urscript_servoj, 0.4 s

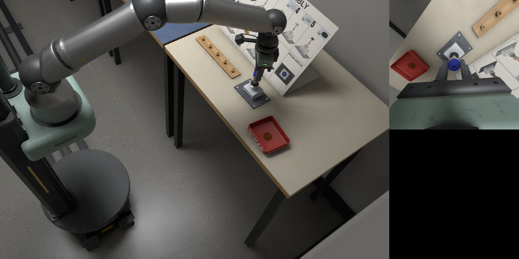R joints 23 54 0 54 0 71 14, 672 -261 114, 0 0 -100, 59 81 0, 28. Torso joints 474. Base. Camera 6 -800 1030, 33 43 -84, 84 -54 5
servoj([0.3927, 0.9454, 0.0038, 0.9495, -0.0027, 1.2450, 0.2429])
rq_move(189)
set_torso([0.474])
set_base([0.000, 0.000, 0.0000])

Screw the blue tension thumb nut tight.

servoj([0.3070, 0.9522, -0.1865, 0.9489, 0.1598, 1.2513, 1.1124])
rq_move(255)
